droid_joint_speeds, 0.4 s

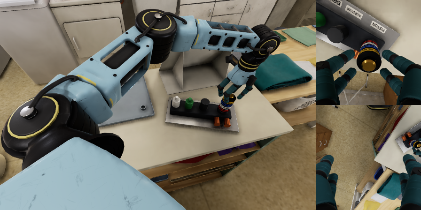R joints 138 7 -138 35 -33 110 108, 541 -180 488, 0 0 -100, 0 100 0, 112, tips 19 -66 131, 19 66 131, -19 66 131, -19 -66 131. L joints 96 21 -105 61 -77 82 14, 586 144 150, -3 -1 -100, 91 -41 -3, 44, tips 19 30 131, 19 -30 131, -19 -30 131, -19 30 131. Torso joints 784. Base. Head 46 52. Camera 107 54 597, 42 44 -79, 72 -69 0

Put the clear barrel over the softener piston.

[0.00, 0.00, 0.00, 0.00, 0.00, 0.00, 0.00, 0.00, 0.000, 0.000, 0.000, 0.000, 0.000, 0.000, 0.000, 0.000, 0.000, 0.000, 0.000, 0.000, 0.29, 0.75, -0.01, 0.90, -0.01, 0.10, 0.51, 0.48, 0.000, 0.017, 0.000, 0.000, -0.018, 0.000, 0.000, -0.018, 0.000, 0.000, 0.020, 0.000, 0.000, 0.000, 0.000, 0.000, 0.00, 0.00]
